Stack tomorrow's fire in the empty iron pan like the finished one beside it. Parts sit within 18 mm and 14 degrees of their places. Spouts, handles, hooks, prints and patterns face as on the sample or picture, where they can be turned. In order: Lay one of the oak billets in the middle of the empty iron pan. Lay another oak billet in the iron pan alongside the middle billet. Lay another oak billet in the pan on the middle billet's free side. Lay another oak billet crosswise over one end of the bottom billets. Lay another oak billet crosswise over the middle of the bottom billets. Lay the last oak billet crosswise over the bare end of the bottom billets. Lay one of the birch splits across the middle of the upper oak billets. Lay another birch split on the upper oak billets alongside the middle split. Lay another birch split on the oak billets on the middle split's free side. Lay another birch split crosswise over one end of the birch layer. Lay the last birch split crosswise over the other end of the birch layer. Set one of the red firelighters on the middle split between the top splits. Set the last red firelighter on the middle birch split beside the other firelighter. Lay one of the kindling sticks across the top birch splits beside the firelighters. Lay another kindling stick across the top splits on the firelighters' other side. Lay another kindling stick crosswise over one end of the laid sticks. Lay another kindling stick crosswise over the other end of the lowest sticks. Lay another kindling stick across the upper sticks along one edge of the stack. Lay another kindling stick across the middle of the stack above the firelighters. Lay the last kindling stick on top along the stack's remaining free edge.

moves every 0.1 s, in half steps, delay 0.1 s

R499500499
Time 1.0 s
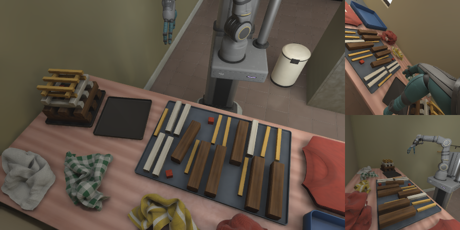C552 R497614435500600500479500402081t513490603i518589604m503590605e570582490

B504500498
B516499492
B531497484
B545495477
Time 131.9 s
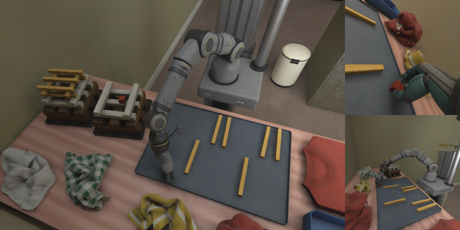C552 R491689330500600500522500403019t513524604i518555605m504555605e521612415

R499494502t502526490i499482494m500488496
R499482502t502524491i499484495m500489496
R495460506500502500500t502522492i499486495m500490496
R488434516t501517494i499489496m500493497
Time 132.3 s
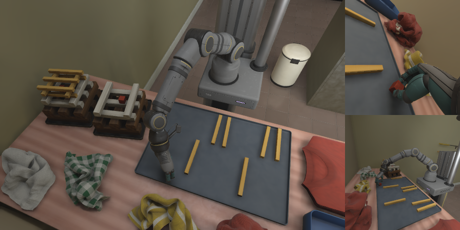C552 R491688330500600500522500403018t513524604i517555605m503554605e521612416

R473416535500506500500t501513496i500492498m500494498
R456404554500508500500t500510497i500494498m500495498
R441406574500512500500i500494499
R431412588500512500500
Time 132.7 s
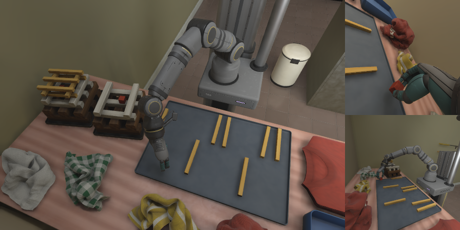C552 R486674336500600500519500402019t513523604i517555605m503554605e523605420

R424422596500514500500t501514496i500492498m501494498
R421428601500514500500i500491497
R420434602501516498500
R418438604501516498500
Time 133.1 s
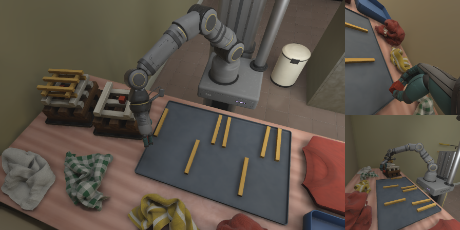C552 R473660352500600499511500401019t513523604i517555605m504554605e524599429

R417442605501516498500t500516496
R417446605502516501500t501516495i500491497m500493497
R416452607502516501500t501517495
R415458609500516500500t501516495
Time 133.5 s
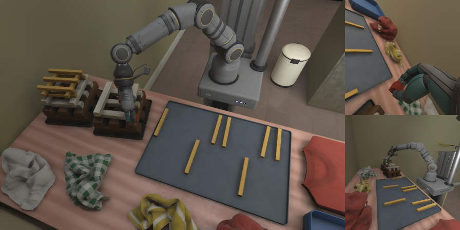C552 R460651370500600500501500400019t513523604i518555605m504554605e523596436

R414470610500516500500
R411482611500516500500
R416508604500516500500
R426538594500514500500
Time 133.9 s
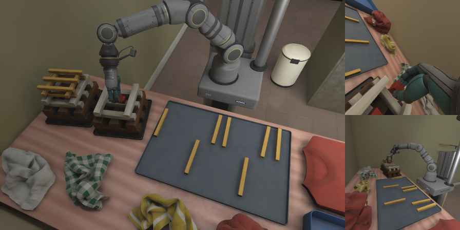C552 R445646389500600500492500400019t513523604i518555605m504554605e518599442

R444560573500512500500
R466566545
R483554519502504501500
hold
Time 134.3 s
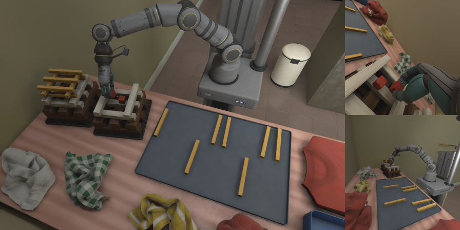C552 R436655401500600499485499401019t513523604i518555605m504554605e512603446

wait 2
R501500498
hold
R501502498
R500510500
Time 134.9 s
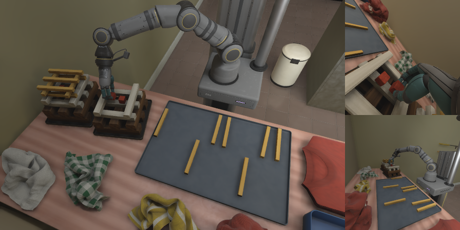C552 R435658401500600500485500401019t513523604i518555605m504554605e512604446

R498518499
R498522499
R500522497t501513496i500493498m500495498
R501514498t500504499i500498499m500498499
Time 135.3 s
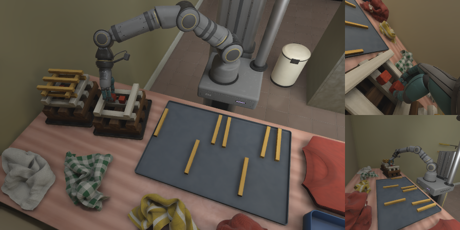C552 R435660401500600500485500401019t513523604i518555605m504554605e511604446

Rt500499500i500501500m500501500
R500500500t500499500i500501500m500501500
Rt500498500i500502500m500502500
Rt500498500i500502500m500502500
Rt500495500i500505500m500507500
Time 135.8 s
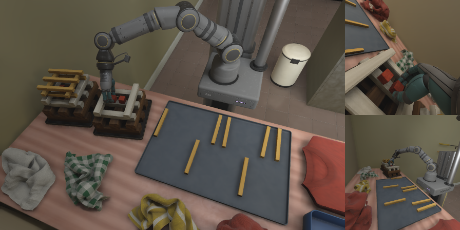C552 R435662401500600500485500401023t513521604i518556605m504556605e511605446

Rm500506500
Rt500497500
Ri500502500
hold
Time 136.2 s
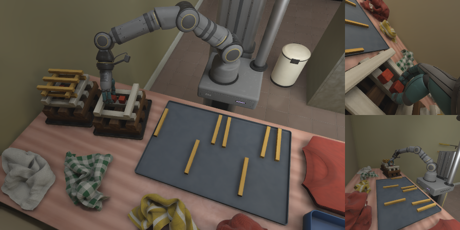C552 R435662401500600500485500401033t512516604i518562605m503563605e511605446

R502500497
hold
hold
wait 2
R500486500
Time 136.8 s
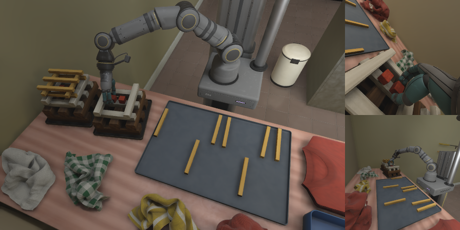C552 R435662401500600500485500401034t512516604i518562605m503563605e511604446

R506470499500498500500
R524444495500492500500
R550432488500482500500t500503501i499499501m500497500
R585442481500470500500t501504500i499499501m500498500
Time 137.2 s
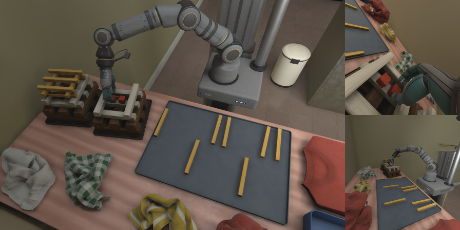C552 R437656400500600500487500401034t512516604i518562605m503563605e512603446

R612466475500460500500t501516496i499491498m500494498
R629492473500452500500t500502500i500498500m500499500
R636510470501450498500t501511497i500492498m500496499
R637522471501450498500t500494502i501502501m500500501
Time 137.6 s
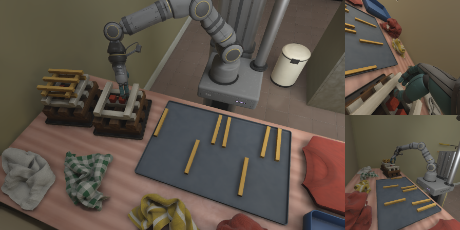C552 R456651396499600500510500401021t513525603i517557605m503559605e522594447

R637530471501450498500t500495501
R637536471501450498500i500503501
R636538470500450497500
R636542470500450497500
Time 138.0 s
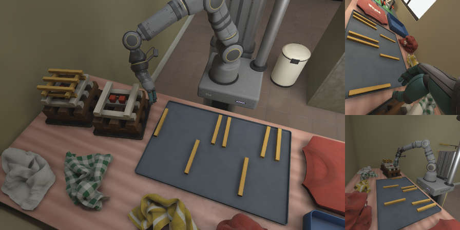C552 R479656392499600500539500408025t513521604i518558605m503558605e532588447

R636542470501450498500
R635544472500450500500
R635546472500450500500
R632548472501450498500
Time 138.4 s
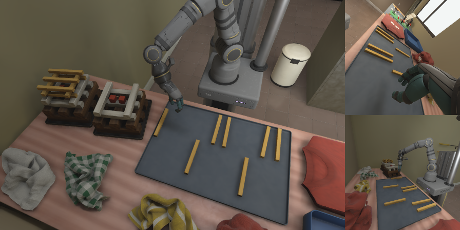C552 R502663387499600500564500423025t513520604i518558605m503558605e540585447

R632548472501452498500
R632550472501452498500
R629552473500454500500
R619554475500456500500
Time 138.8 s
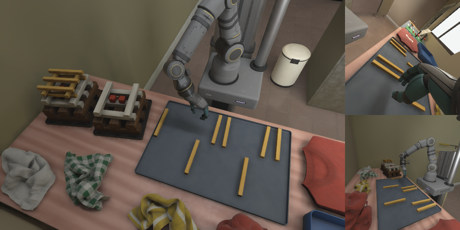C552 R525672382500600500583501444025t513520604i518558605m503558605e544584445

R603552478498462499500
R572546485498474499500
R542538492498484499500
R517524498
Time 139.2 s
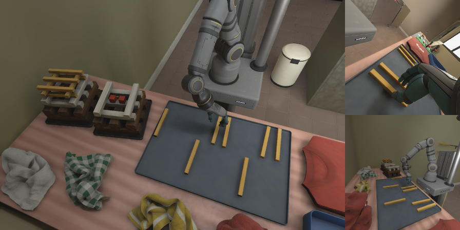C552 R541681379500600500593500463025t513520604i518558605m503558605e543585441

R506512499
hold
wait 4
R496500499
hold
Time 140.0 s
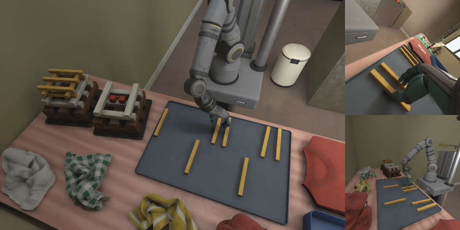C552 R543683378500600500593500464025t513520604i518558605m503558605e542586439

hold
hold
hold
R498508499
R498520499
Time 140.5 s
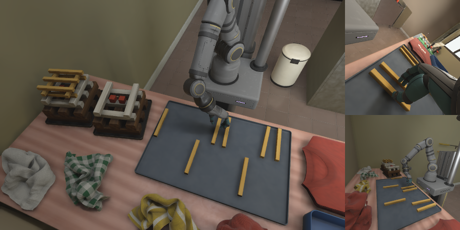C552 R542683378500600500593500464025t513520604i518558605m503558605e542586439

R498534499
R499542502
R499538502
R500528500t500503500i500497500m500497500
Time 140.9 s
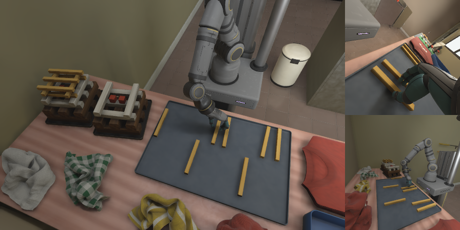C552 R542688378500600500593500464025t513520604i518558605m503558605e538587437

R498516499t500505500i500495500m500495500
R498510499t500505500i500495500m500495500
Rt500504500i500495500m500495500
Rt500504500i500495500m500496500
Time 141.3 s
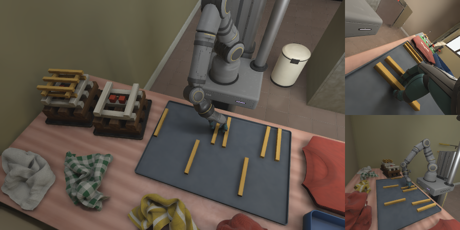C552 R542692378500600500593500464017t513524604i517554605m504554605e536589436

Rt500501500i500499500m500499500
Rt501513496i500492497m500496498
Rt503526489i499484493m500492496
Rt503529486i499481491m500490495
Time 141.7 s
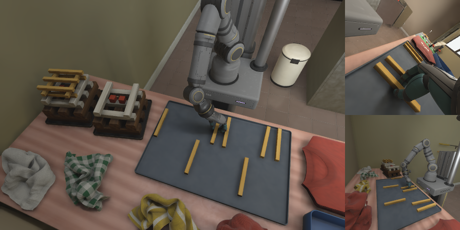C552 R542692378500600500593500464012t513527604i518551605m503551605e536589436

Rt503527487i499482492
Ri500481492m501490496
R500492500t502526488
R499482502t502524489m501491496
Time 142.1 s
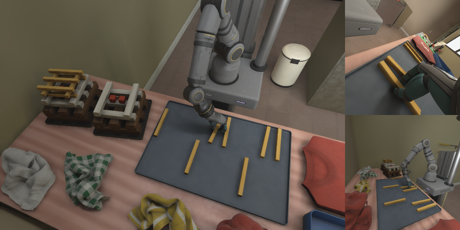C552 R542692378500600500593500464010t514529604i514551605m503550605e536589436

R490462503500504500500t501522490i503483493m501493497
R477438507500510500500t500520492i503484494
R452420516500518500500t500519493i503485495m500494498
R425414526501528498500t500518494i502486495
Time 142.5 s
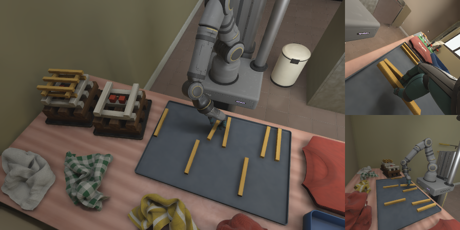C552 R540685379500600499592500461010t514528604i515551605m504550605e539587438

R401416535501538498500t500517494i501487495m500494498
R385424538501544498500t500516494i500490496m500495497
R378432541500546500500t500514495i500492497m501496498
R374438543502548501500t500513496
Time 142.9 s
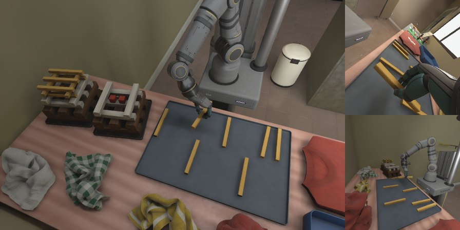C552 R523671385500600500582500442011t512527604i517550605m503551605e546584445

R373442544502550501500t501515495i500490497m500494498
R373446544502550501500t502518493i499488495m500493497
R372448543500550500500t502519493
R372452543500548500500t502518493
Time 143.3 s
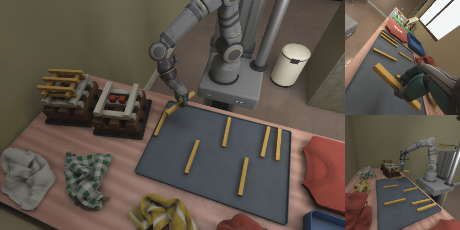C552 R502661392500600500561500421011t512527604i518550605m503551605e545583448

R372456543500550500500t503519493
R373458544500550500500t503520492i500488495m500493497
R373462544500550500500t503521492i500487495m500492497
R373466544500550500500e448520513
